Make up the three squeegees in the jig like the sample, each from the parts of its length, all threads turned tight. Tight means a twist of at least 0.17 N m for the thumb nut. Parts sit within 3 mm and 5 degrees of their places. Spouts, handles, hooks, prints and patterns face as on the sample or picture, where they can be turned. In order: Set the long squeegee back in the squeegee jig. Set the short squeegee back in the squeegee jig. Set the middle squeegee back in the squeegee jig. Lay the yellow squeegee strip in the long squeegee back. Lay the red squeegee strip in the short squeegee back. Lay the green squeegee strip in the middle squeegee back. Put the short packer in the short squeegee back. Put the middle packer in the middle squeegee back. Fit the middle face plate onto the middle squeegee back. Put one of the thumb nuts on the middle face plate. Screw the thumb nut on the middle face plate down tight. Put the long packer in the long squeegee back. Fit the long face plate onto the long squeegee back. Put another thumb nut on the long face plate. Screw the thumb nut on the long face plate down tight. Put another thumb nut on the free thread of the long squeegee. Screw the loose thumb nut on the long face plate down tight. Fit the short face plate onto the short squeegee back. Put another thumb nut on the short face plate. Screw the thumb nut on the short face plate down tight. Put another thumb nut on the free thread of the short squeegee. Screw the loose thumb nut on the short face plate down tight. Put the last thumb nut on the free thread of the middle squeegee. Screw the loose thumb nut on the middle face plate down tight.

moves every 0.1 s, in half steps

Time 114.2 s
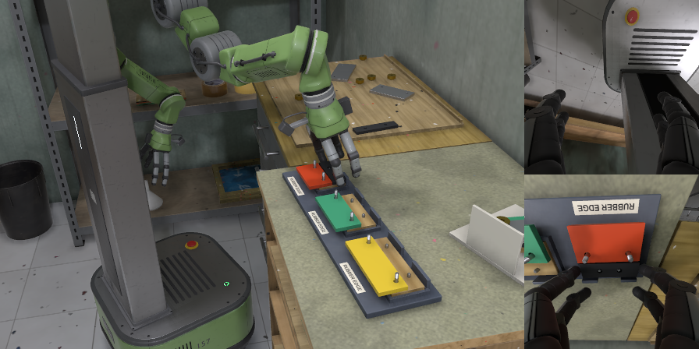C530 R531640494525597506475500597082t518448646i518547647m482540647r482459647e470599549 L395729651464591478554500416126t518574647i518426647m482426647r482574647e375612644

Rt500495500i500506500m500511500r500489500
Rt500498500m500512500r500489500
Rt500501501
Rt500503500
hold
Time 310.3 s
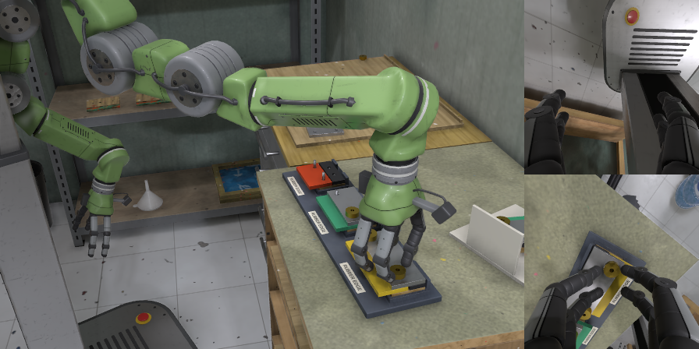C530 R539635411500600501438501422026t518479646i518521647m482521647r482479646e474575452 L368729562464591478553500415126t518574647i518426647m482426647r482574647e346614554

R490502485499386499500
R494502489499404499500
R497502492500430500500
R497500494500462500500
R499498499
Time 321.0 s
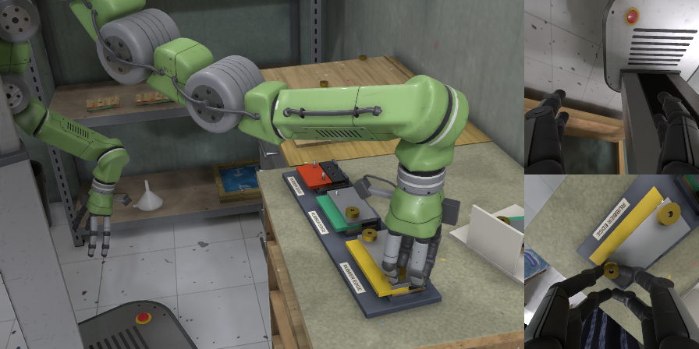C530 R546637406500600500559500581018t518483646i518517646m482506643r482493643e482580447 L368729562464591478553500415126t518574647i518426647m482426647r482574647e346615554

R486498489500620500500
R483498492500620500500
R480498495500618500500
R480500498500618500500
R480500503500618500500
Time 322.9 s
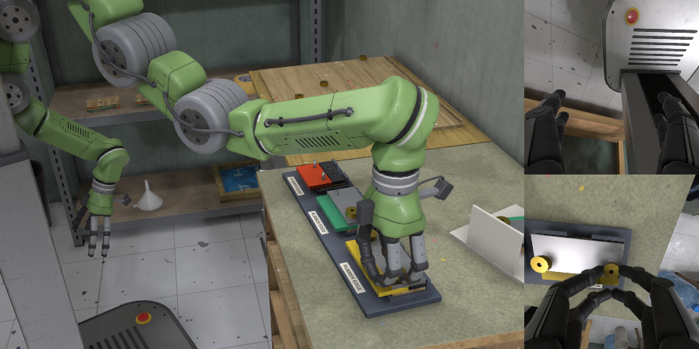C530 R539637407500600500537500407018t518483646i518517646m482506643r482493643e476590449 L368729562464591478553500415126t518574647i518426647m482426647r482574647e346615554

R497498500500498500500t500507498i500491497m500498499r500503499
R497498500500496500500t500502499i500497499m500499500r500501500
R499498499500492500500t500499500i500501500m500501500r500499500
R499498499500486500500t500499500i500501500r500499500
R498496496500470500500t500498500i500502500m500502500r500498500
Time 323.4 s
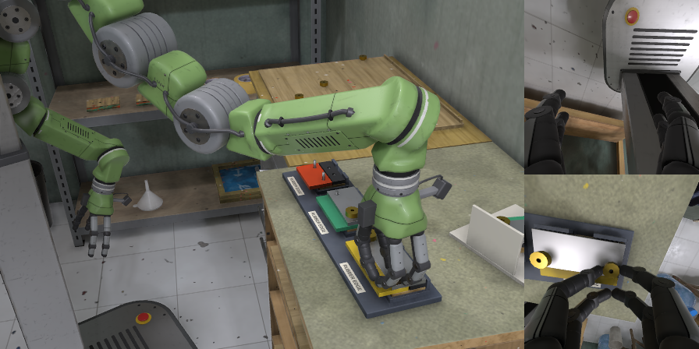C530 R539637406500600500545500411021t518481647i518519646m482507643r482492643e476590449 L368729562464591478553500415126t518574647i518426647m482426647r482574647e346615554

R501494493500448500500t500498500i500502500m500503500r500497500
R505494491499420499500t500497500i500503500m500504500r500496500
R511494491499396499500t500499500m500508501r500493501
R515496493500386500500t500499500i500501500m500509502r500492502
R517496494500382500500m500509502r500492502
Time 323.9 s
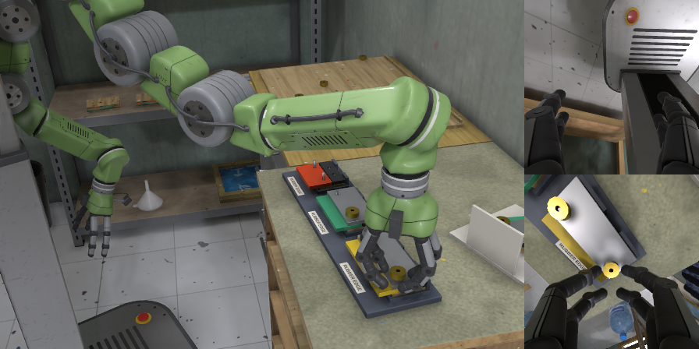C530 R541636404500600500592500462026t518479647i518521646m482514644r482486644e478586447 L368729562464591478553500415126t518574647i518426647m482426647r482574647e346615554

R516498498500382500500m500506502r500494502
R516496504499382499500m500504501
R514496508499382499500r500498501
R513496510499384499500m500502501e509478503 Le500500500
R510496512500382500500
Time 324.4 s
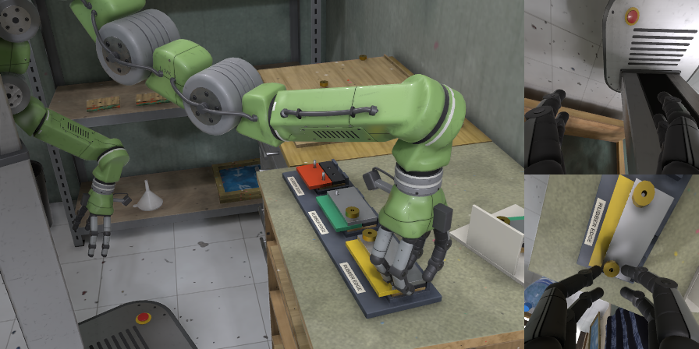C530 R546636405500600500572500569027t518479647i518521646m482521646r482480646e481581447 L368729562464591478553500415126t518574647i518426647m482426647r482574647e346615554

R509498517500382500500r500499500
R506498517500382500500
R502498518500382500500
R498498520500382500500
R493498519499382499500
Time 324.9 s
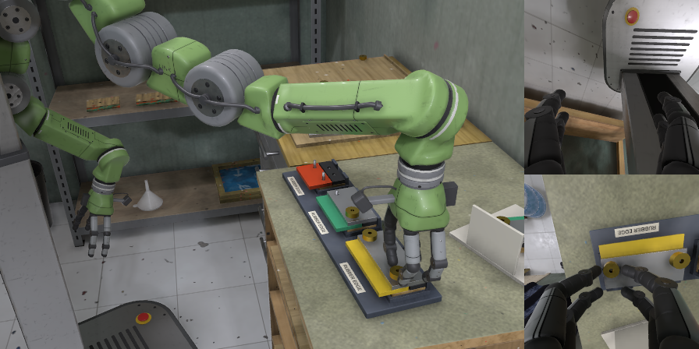C530 R547636410500600500475500597027t518479647i518521646m482522647r482479646e481578449 L368729562464591478553500415126t518574647i518426647m482426647r482574647e346615554

R489498517499382499500
R486498517500382500500
R485498513500382500500
R483498509500382500500
R480500506500382500500
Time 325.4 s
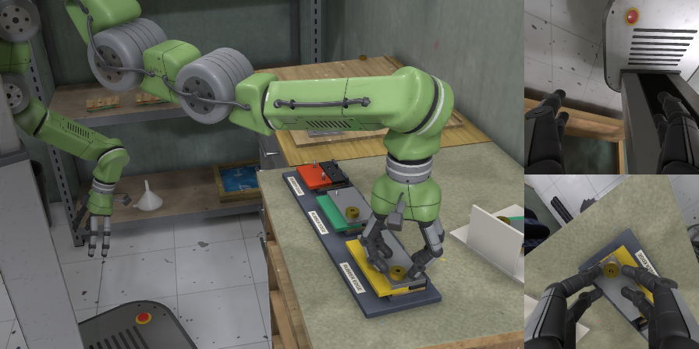C530 R544636413500600500404500526027t518479647i518521646m482522647r482479646e478579452 L368729562464591478553500415126t518574647i518426647m482426647r482574647e346615554

R480498503500382500500
R479498499500382500500
R480496495500380500500
R483498492500382500500
R484498488500382500500
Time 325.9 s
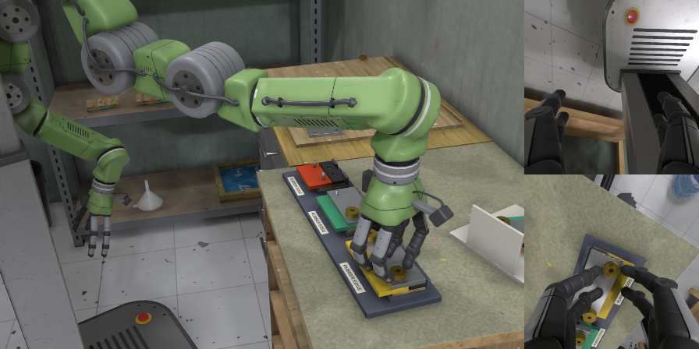C530 R540636412500600500430500429027t518479647i518521646m482522647r482479646e474576452 L368729562464591478553500415126t518574647i518426647m482426647r482574647e346615554

R487500485499382499500
R490500485499386499500e497476494 Le500500500
R494502489500406500500
R497500492500430500500
R498500496500462500500
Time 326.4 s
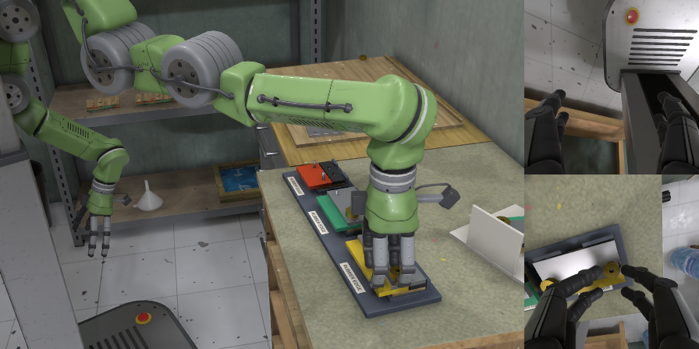C530 R538637408500600500504500400027t518479647i518521646m482522647r482479646e474572451 L368729562464591478553500415126t518574647i518426647m482426647r482574647e346615554

hold
hold
R497498500500500500500
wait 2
Rt500503500i500498500m500497500r500502500
R499498501499502499500t500505500i500496500m500494500r500504500
R499498501499506499500t500505500i500496500
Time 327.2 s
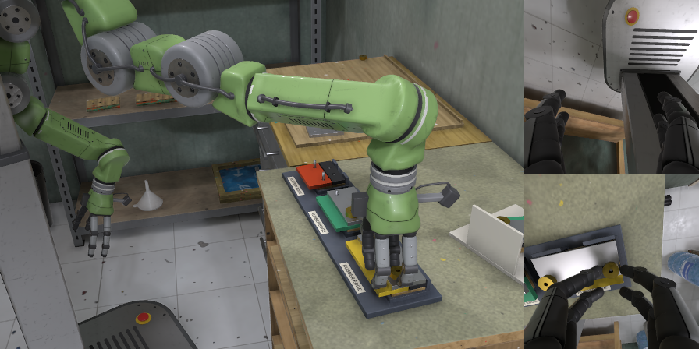C530 R538637408500600500506500400022t518481647i518519646m482518647r482481646e474571451 L368729562464591478553500415126t518574647i518426647m482426647r482574647e346615554

R497498503500510500500t500500499i500496500m500494499r500504500
R499496504500526500500t500500499i500501500m500495499r500504500
R500498508500546500500i500501500m500496500r500504501
R502498513500574500500i500501500r500504500
R503498517500598500500t500503499i500495499m500497499r500503499
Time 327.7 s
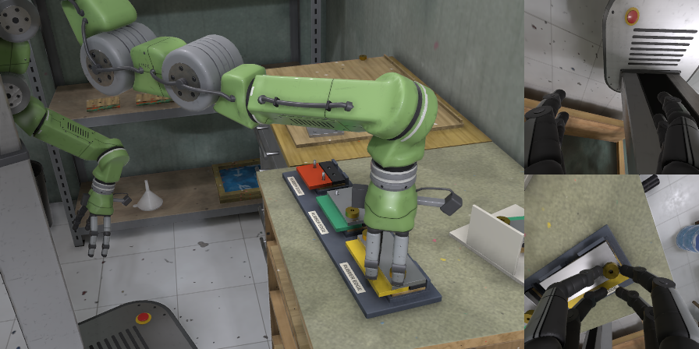C530 R539636410500600500464500407022t518481646i518519647m482513647r482486647e474573452 L368729562464591478553500415126t518574647i518426647m482426647r482574647e346615554

R506498517500610500500t500506499i500489497m500493497r500507497
R509500514500614500500t500510497i500484495m500488495r500511495
R512500511500614500500i500485495
R513498510500616500500t500510497i500485495r500507497
R516498507501614499500
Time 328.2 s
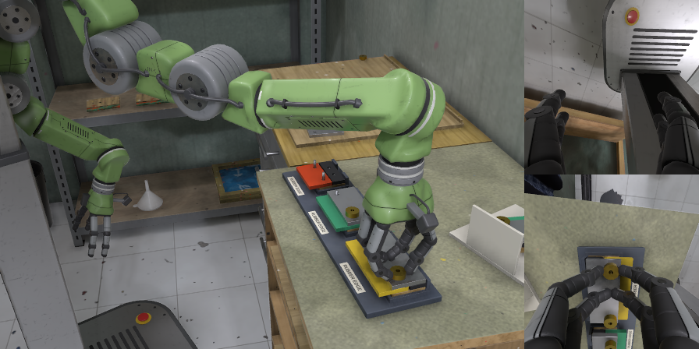C530 R542636413500600500402500481018t518483646i518517646m482505644r482493644e476577453 L368729562464591478553500415126t518574647i518426647m482426647r482574647e346615554

R516498504501614499500
R514498500500614500500
R514500497500616500500
R514500494500616500500
R512498490500614500500
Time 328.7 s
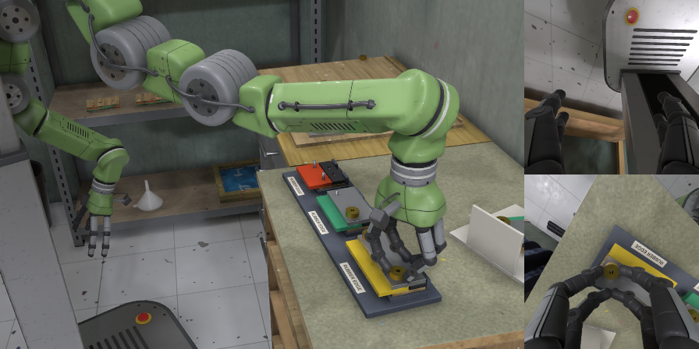C530 R546637411500600500433500574018t518483647i518517647m482505644r482493644e479579451 L368729562464591478553500415126t518574647i518426647m482426647r482574647e346615554

R510498487500614500500
R505500486499614499500
R502500483499614499500
R500498483501614499500
R495498482501614499500
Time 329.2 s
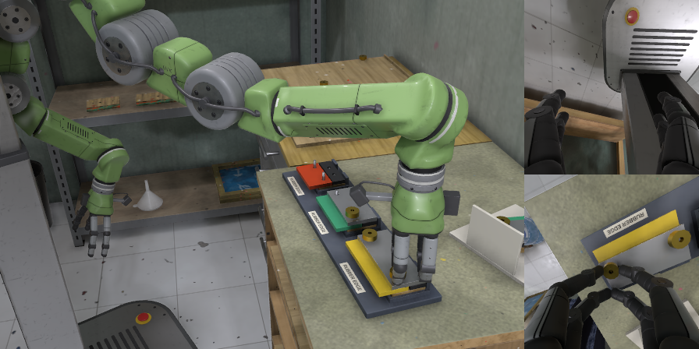C530 R547636407500600500528500596018t518483647i518517647m482505644r482493644e482580448 L368729562464591478553500415126t518574647i518426647m482426647r482574647e346615554

R491500483500614500500
R488500486499614499500
R487500488499614499500
R483500489500616500500
R481500493500616500500
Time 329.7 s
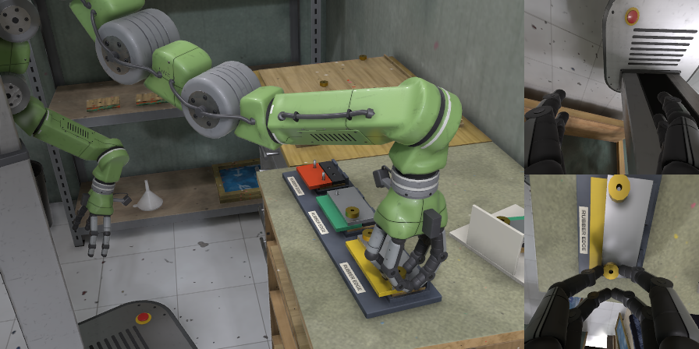C530 R544637404500600500596500527018t518483647i518517647m482505644r482493644e480582447 L368729562464591478553500415126t518574647i518426647m482426647r482574647e346615554

R480500498500616500500
R479500499500614500500
R480500503500614500500
R480500506500610500500
R485500507500592500500
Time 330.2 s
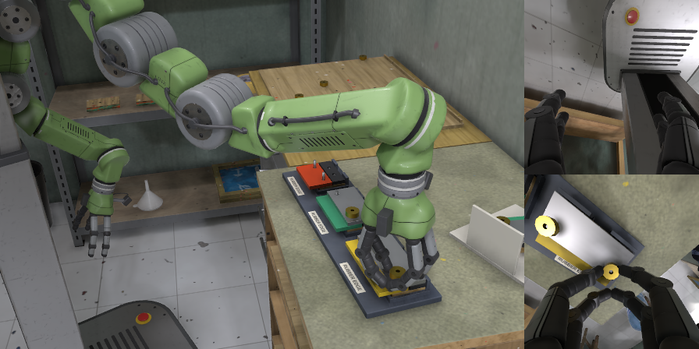C530 R540637405500600500575500434018t518483647i518517647m482505644r482493644e477587448 L368729562464591478553500415126t518574647i518426647m482426647r482574647e346615554

R489500506500568500500
R493500504500538500500
hold
hold
hold
R497498500500498500500t500505498i500493498m500497499r500503499
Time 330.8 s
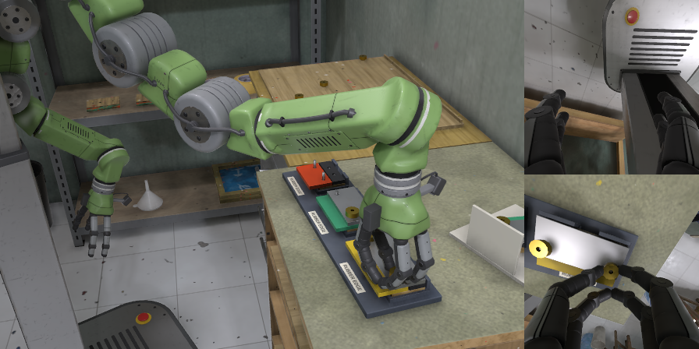C530 R539637406501600500557500418018t518483647i518517647m482505644r482493644e476589448 L368729562464591478553500415126t518574647i518426647m482426647r482574647e346615554

R497498500500494500500t500501500i500499500m500499500r500501500
R497498500500490500500t500499500i500501500m500501500r500499500
R499498499500486500500t500498500i500501500m500502500r500498500
R500496497500470500500t500498500i500502500m500503500r500497500
R504494496500450500500t500497500i500502500m500503500r500497500
